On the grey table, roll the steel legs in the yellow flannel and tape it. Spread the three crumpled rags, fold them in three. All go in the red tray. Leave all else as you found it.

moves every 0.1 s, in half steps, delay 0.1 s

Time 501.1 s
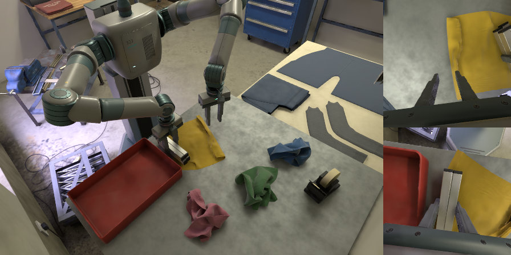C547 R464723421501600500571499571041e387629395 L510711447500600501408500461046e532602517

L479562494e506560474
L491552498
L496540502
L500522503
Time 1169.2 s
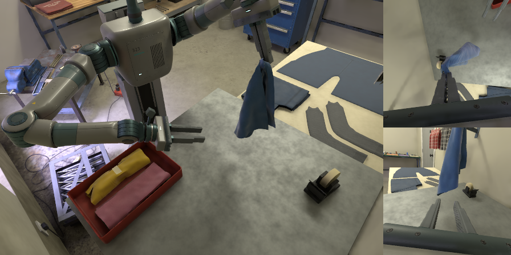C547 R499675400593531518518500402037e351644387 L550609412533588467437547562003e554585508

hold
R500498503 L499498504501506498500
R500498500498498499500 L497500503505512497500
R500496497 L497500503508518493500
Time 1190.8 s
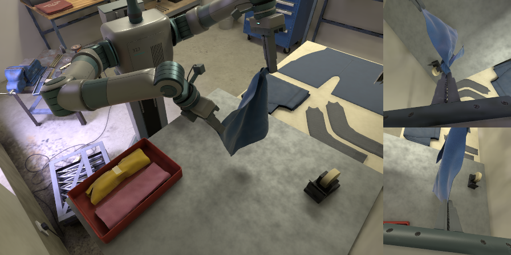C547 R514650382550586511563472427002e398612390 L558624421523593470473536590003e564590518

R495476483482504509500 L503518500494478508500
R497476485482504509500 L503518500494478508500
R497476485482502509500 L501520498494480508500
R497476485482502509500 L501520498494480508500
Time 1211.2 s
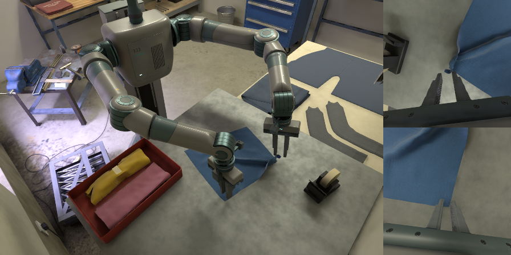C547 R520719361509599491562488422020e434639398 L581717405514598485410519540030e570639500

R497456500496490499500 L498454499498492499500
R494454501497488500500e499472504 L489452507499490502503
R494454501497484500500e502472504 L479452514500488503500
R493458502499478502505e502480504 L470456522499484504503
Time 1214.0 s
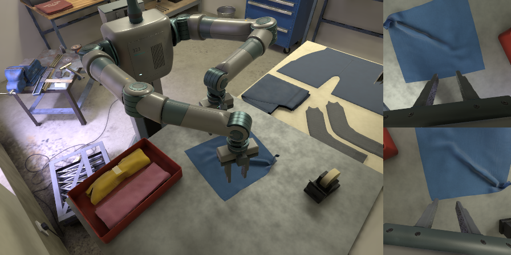C547 R528703370505600496596497529049e447634407 L513702427502600498408501461050e564625494

R514512524502474504500 L456516485502484504500
R512510523502476504500 L461516484500486503500
R509510520500478503500 L469512488500488503500
R503506515500486503500 L479508491
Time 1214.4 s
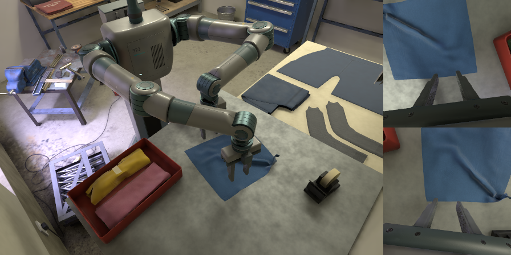C547 R531705373503600498590498544052e452636411 L505705424501600500411500453050e560626488

R500502510500492500500 L487502494
L491500498500498500500
hold
hold
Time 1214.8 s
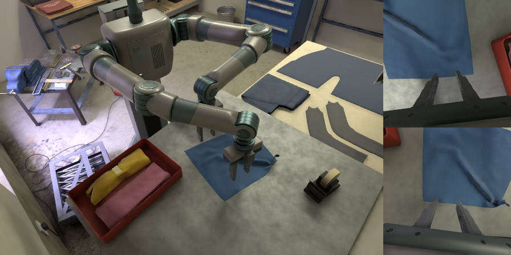C547 R532706375502600499587499549052e453637412 L503706423500600500413500450050e558627486

L499498502
L500498503
R496498502 L511498506e505496507
R496500502 L524496512500500500494
R497504503500498503500 L543496519
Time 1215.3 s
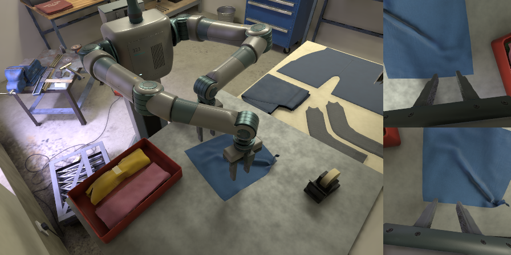C547 R532706375502600499587499549052e453637412 L503706423500600500413500450050e558627487

R499506504500496503500 L557496528500500500496
R501508506 L569498529
R499508504500496500500 L574498529500500500495
R498510506 L575498522
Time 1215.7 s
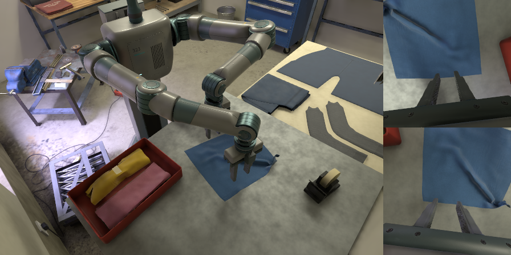C547 R533707375501600499586500551052e455638414 L512706427500600500413500450039e564626493

R496510505502496501500 L579498517500500500495
R498510506 L582500509
R498512506 L587502503500500497494
R499514507499498502500 L589504495
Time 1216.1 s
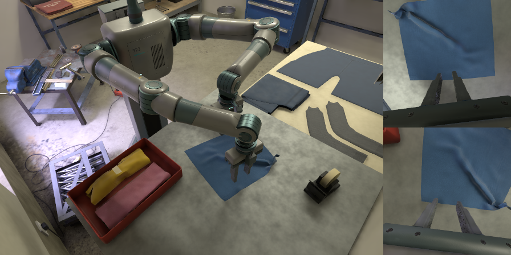C547 R533709375500600500585500552052e457640416 L525706429499600500413499450029e570628501

R498514506 L590504487501500498495
R499514507500498500500 L590506480500500500500
R498516506500498500500 L590508475500500500495
R499518507500496500500 L586510469
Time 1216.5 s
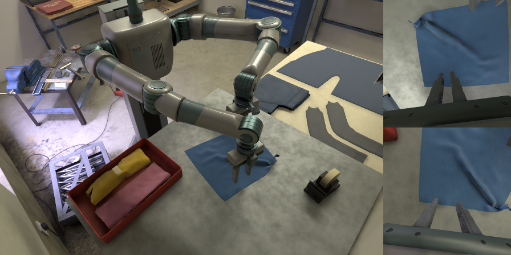C547 R534712375500600500585500553052e460642418 L541707427500600500413500450018e573630506

R498518509 L582512465498500499496
R497518507 L574512462e489514476
R497518507 L567514459
R495518506 L557518458
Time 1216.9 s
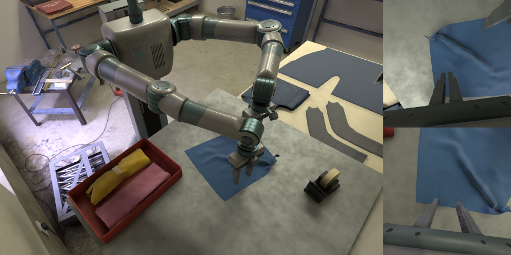C547 R535715376499600500584501554052e462644421 L555709422499600500413499450009e573633505

R493518505 L548520459500500497491
R492518507 L538522462
R492516507 L532522464
R492514507 L522524469
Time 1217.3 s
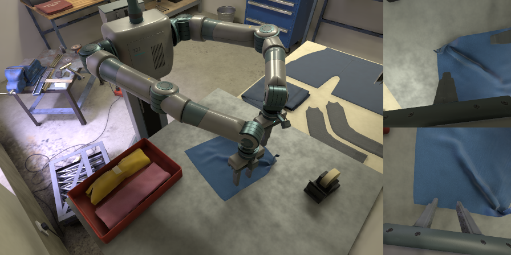C547 R536719376499600500584501554052e464647423 L564713415500600500413500450000e570635499

R492512507 L516526477
R491512505 L508526483
R491510505 L505524491
R489508504e497508500 L500524497
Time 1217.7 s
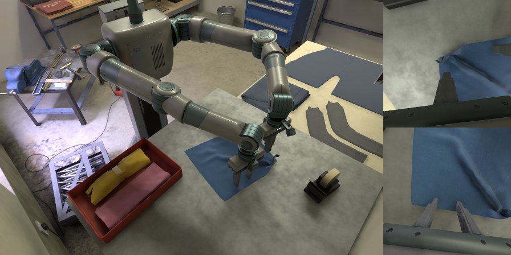C547 R536721376500600500584500555052e465649425 L568717410500600500413500450000e567639495

R489508507 L496524502
R489506507 L495520503
L493516505
hold
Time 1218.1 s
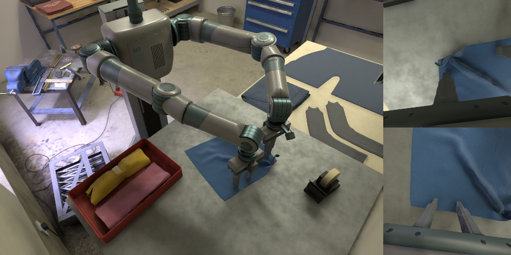C547 R536723376499600500584501555052e465649425 L568722410500600500413500450000e567641494

hold
R491498505
L497498500
Re497504497
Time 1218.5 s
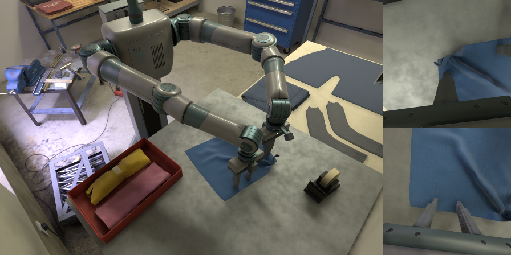C547 R536724376499600500584501554052e466650425 L567723410500600500413500450000e567642495

hold
hold
hold
R489498507 L496500502
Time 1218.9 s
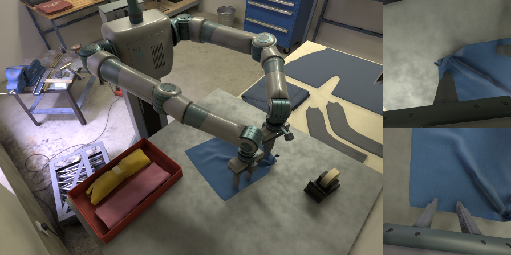C547 R536724376499600500584501555052e465650425 L567723410500600500413500450000e567642494

R488498508 L496502502
R487500510
R487500507
R488502506 L499498504
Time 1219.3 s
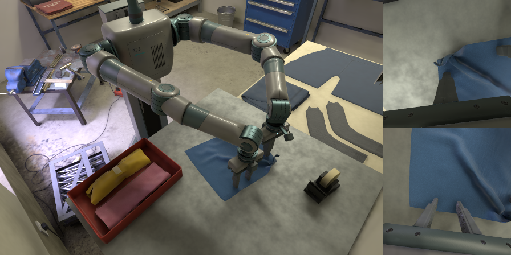C547 R536724377499600500584501554052e462649421 L567724410500600500413500450000e567642495

R491502505 L501498511
R492500507501498498497 L503500518
R492500507 L505500522
L505498522
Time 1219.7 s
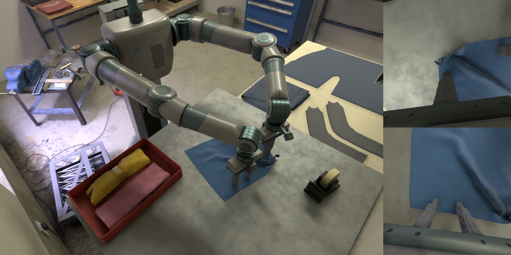C547 R535725377500600500584501555050e461649420 L568724411500600500413500450000e568642496

R492500504500500500500 L502498522
L502500522
L504500524
R493500505500500500503 L505500522
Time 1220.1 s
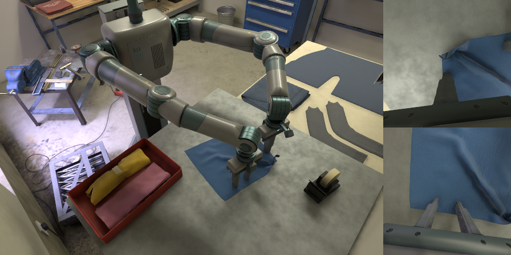C547 R535725377500600500583500555049e461649420 L569724415500600500413500450000e570642499

L505500522
L502500522
L502500522
L502500520
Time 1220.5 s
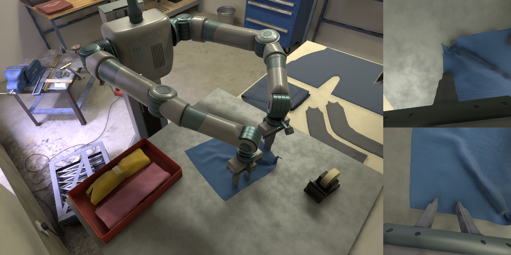C547 R535725377500600500583500555052e462649421 L570724418500600500413500450000e572642503

R491500505500500500497
hold
L499500502
hold
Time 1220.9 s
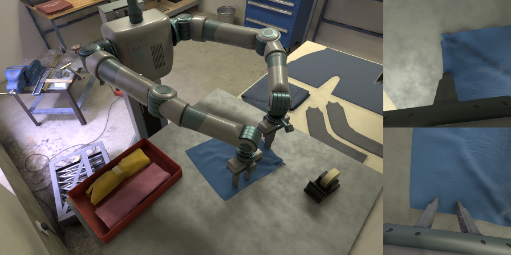C547 R535725377500600500583500555049e462649420 L571725421500600500413500450000e573642505

hold
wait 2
R492498504500500500503 L497494500
R492496504 L500488500
R492490504 L498478499
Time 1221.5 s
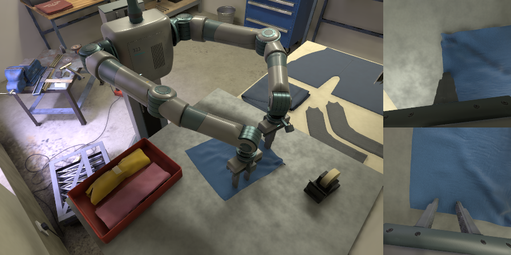C547 R535725377500600500583500555050e461649420 L571724421500600500413500450000e573642505

R491486505498500499497 L497468500500500500510
R491482505 L489462504500500500507
R489480504 L481460508
R492480504 L468460511
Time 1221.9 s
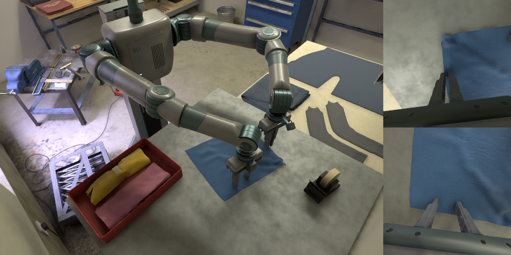C547 R535723377500600500583500555049e459647418 L571721421500600500413500450010e574639505

R493482505 L462460513500498500506
R493484505 L448460514
R492486504 L437464518500496500508
R493486502500502500503 L424468518
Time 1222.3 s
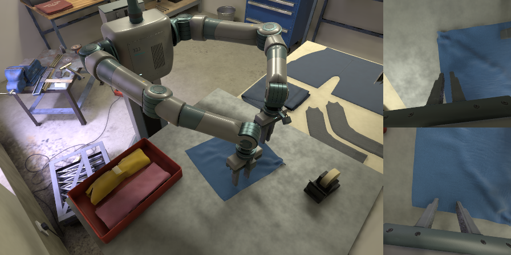C547 R535721377500600499583500555049e458645416 L565714423500600500414500450016e574636507

R493486502 L413470520502498501506
R495488503 L403476519
R493490505 L395482519502498501506
R493490505 L392488516
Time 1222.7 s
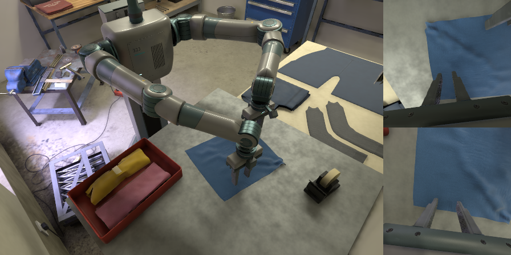C547 R535719377500600499584500554052e458644416 L550709426500600500414500449034e574632507

L389492514500498500506e484488475
R493492502 L390496512e479490465
L392500510500500500504e476492460
R494494501 L398504508502498501500e476498460
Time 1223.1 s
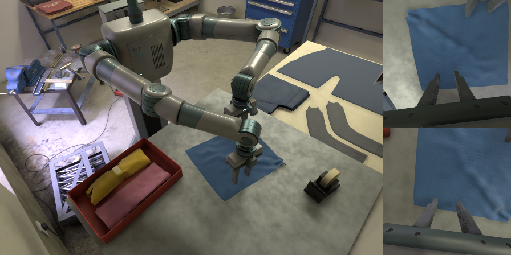C547 R535718378500600499584500554052e458643416 L532708429501600500415500448044e571629503

L405508503
R495496503 L416510499
L424510496499498502504
L433512495
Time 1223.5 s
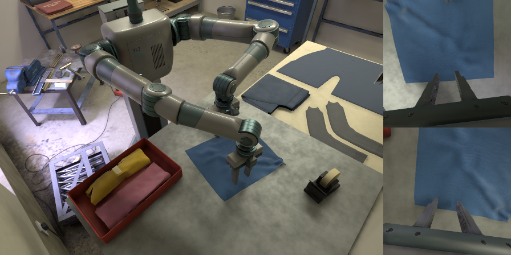C547 R535717377500600500584500554052e458643416 L517710429500600500415500447048e566629496

L439512492
L448514489
L453514488500498500504
L462512487
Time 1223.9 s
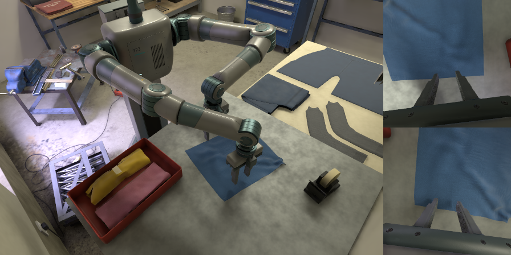C547 R535717377500600499584500554052e458643416 L509712428500600500416500446048e563630492

L469510491
hold
hold
hold
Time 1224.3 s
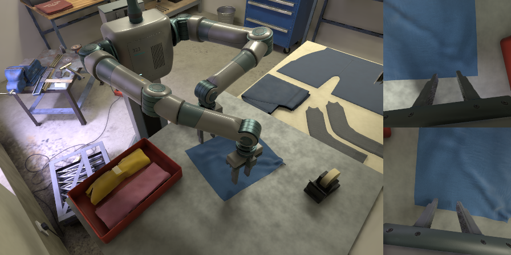C547 R535717377500600500584500554052e458643416 L503714426500600500416500446052e560632487

hold
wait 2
R493498505
hold
R492498504
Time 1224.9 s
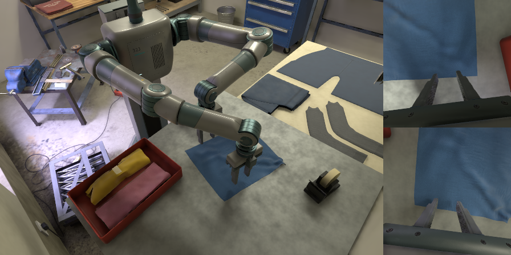C547 R534717378500600499584500554052e458643416 L503714426500600500416500446052e560632487

hold
hold
hold
R497510503 L500518500
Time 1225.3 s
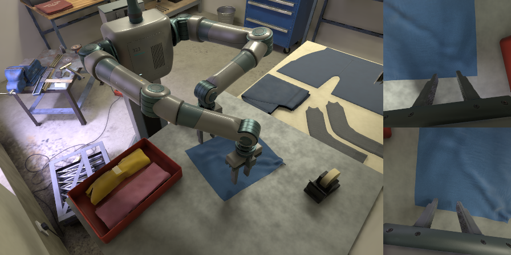C547 R534717378500600499584500554052e457643415 L503714426500600500416500446052e560632487

R500522503501500498500 L501536498501500498500
R500532503 L501548498
R500530503 L501544498
R496522502500500500500 L499534502
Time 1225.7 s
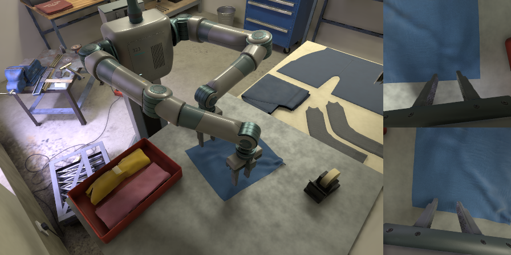C547 R535721377500600500584500555052e459645417 L504720426500600500416500446052e560635487

R495514503 L499522502
L496512502
R495500503
L497500500
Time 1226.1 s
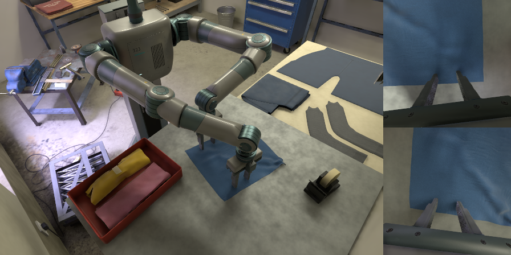C547 R535724377500600500584500555052e460648418 L504724426500600500416501446052e560638486

hold
hold
R493500505
R493502505 L499502502
R495504503
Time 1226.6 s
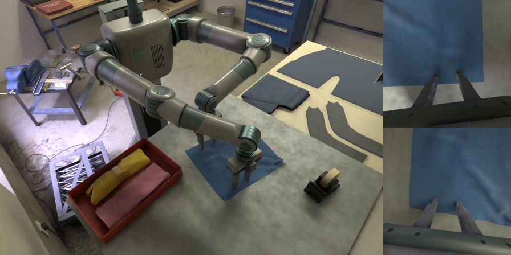C547 R535724377500600500584500555052e460648419 L504724426500600500416500446052e560638486

R495504503 L497504500
R495504503500500500494 L497502500500500500494
hold
R493504505 L499502502
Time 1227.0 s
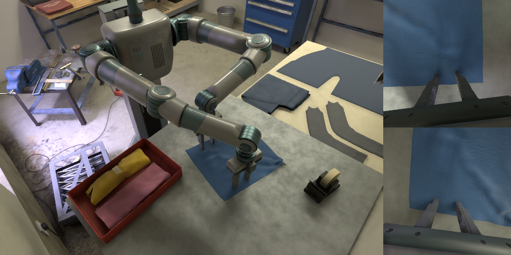C547 R535725377500600500584500554046e461649420 L503724426500600500416500446046e560638486

L499504502
R493506505
L499504502
hold
L499506502
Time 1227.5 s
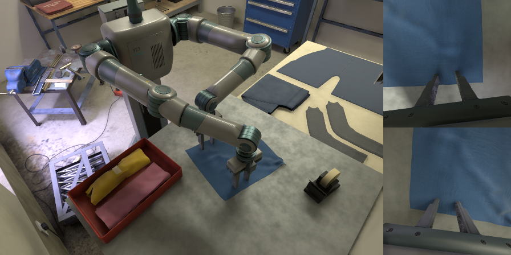C547 R535725377500600500584500554046e462649420 L503725426500600500416500446046e560638486

hold
hold
hold
L499504502
hold
hold
L499506502
hold
hold
L499504502
hold
hold
L499506502
hold
hold
hold
L499504502
hold
L499506502
hold
hold
L499504502
hold
R493508505 L499506502
hold
R493506505
hold
hold
hold
L499504502
hold
L499506502
hold
hold
hold
L499504502
hold
L499506502
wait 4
R493508505500500500493 L499506502500500500493
hold
R493506505 L499504502
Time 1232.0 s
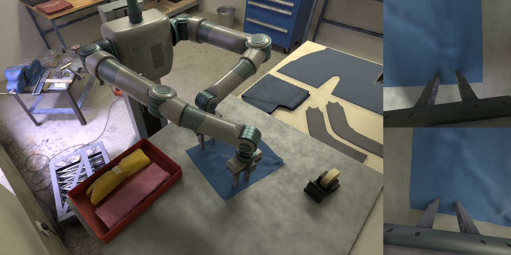C547 R535725377500600500584500554039e462649420 L503725426500600500416500446039e560639486

hold
R492506504502500501494 L499506502500500500495
hold
hold
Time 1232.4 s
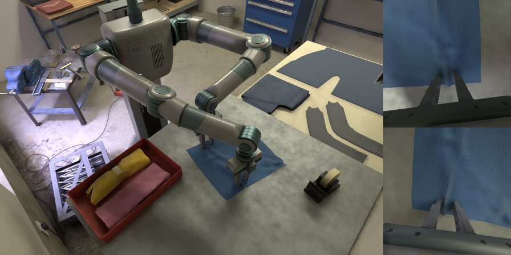C547 R535725377500600500584500554033e462649420 L503725426500600500416500446034e560639486

R493506505500500500500
R493506505500500500494 L499506502500500500494
hold
R492508504
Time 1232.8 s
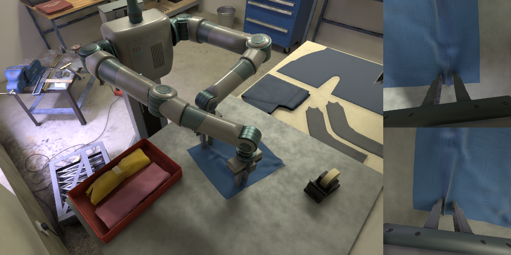C547 R535725377500600500584500554028e462649421 L503725426500600500416500446028e560639486

hold
R492506504500500500495 L499504502500500500494
hold
R493508505 L499506502
hold
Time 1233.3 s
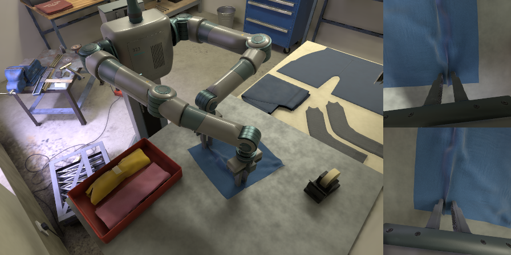C547 R535725377500600500584500554023e461649420 L503725426500600500416500446022e560639486

R493506505500500500493 L499506502500500500494
hold
hold
R493508505
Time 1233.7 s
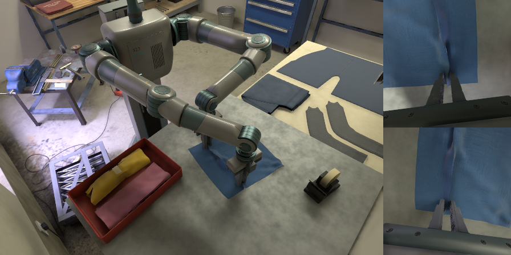C547 R535725377500600499584500554016e461649420 L503725426500600500416500446017e560639486

R493508505502500501495 L499506502500500500494
hold
R493506505
hold
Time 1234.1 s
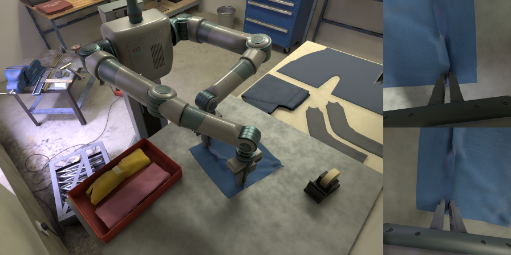C547 R535725377500600500584500554013e462649421 L503725426500600500416500446011e560639486

R492508504500500500495 L499506502500500500497
L499506502500500500504
hold
R493506505
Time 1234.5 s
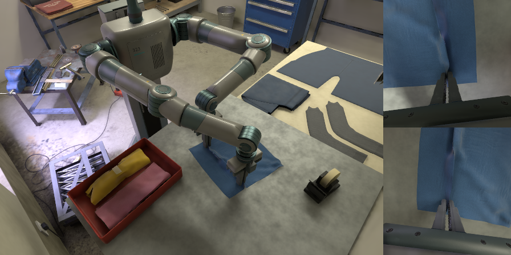C547 R535725377500600500584500554007e462649421 L504725426500600500416500446006e560639486

L497506500500500500490
hold
R493508505
hold
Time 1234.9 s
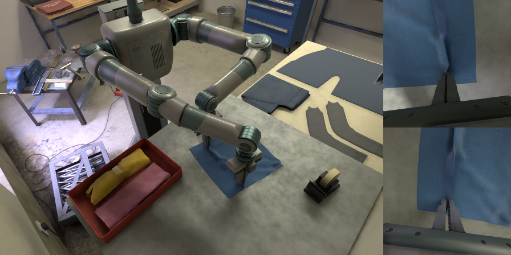C547 R535725377500600500584500554007e462649420 L503725426500600500416500446003e560639486

L499504502
R493506505
L499506502
R493508505
hold
hold
R493506505
hold
R493508505
hold
hold
R493506505
hold
R493508505
hold
hold
hold
R493506505
hold
R493508505
hold
hold
R493506505
hold
R493508505
hold
hold
R493506505
hold
R493508505
hold
hold
R493506505
hold
R493508505
hold
hold
R493506505
hold
R493508505
hold
hold
R493506505
hold
R493508505
hold
hold
R493506505
hold
R493508505
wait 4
R493508505503498500500
R492506507 L497504500
hold
R492502507 L497500500501498498500
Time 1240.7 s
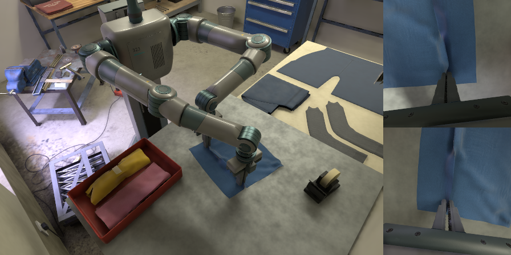C547 R535725377500600500584500555007e462649420 L503725426500600500416500446003e560639486

R492498507 L497498503
R492494507 L497492503
R494488508500498500495 L499486504
R494484508 L499482504
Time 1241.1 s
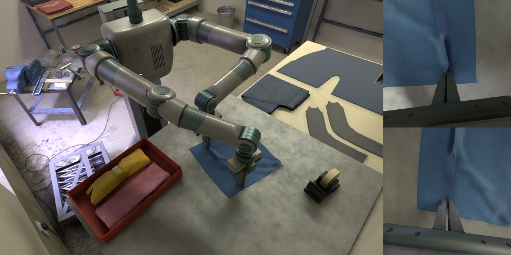C547 R535724377500600501584500555005e461649419 L503724426500600501416501445003e560638486

R495480506 L498482506
R495484506 L498486506
L497490503
R493494505
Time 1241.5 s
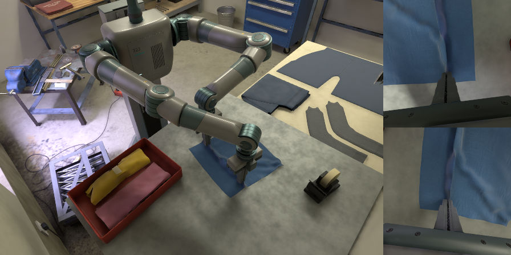C547 R535722378500600501583500556002e460647418 L503722427501600500416501445003e560637487

hold
hold
hold
hold
